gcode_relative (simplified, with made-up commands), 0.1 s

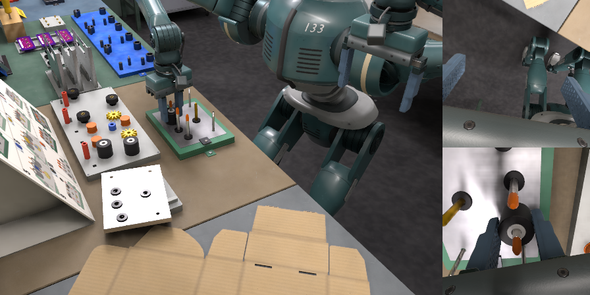R 383 -169 50, 0 0 -100, 100 -9 0, 35. L 308 319 284, 0 0 -100, 0 -100 0, 110. Base. Camera 970 607 657, -57 -57 -60, -71 70 0

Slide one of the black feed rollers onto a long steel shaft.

T1 G91 G1 X0.0 Y0.0 Z0.0 A0.0 B0.0 C0.0 S0.0
